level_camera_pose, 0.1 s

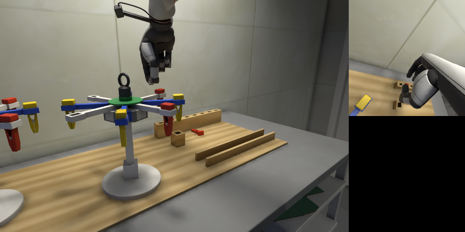R -78 105 723, 0 100 1, -27 -1 96, 13, tips 25 42 154, 25 91 156, 9 62 105, -14 57 94, -31 56 84. Base. Camera 329, 0 29 96, 100 2 0
R480526431500600501473499596013t500500500i500500500m500500500r500500500l500500500 B500500500

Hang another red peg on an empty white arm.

R487534442499600503465497594013t500501500r500500499
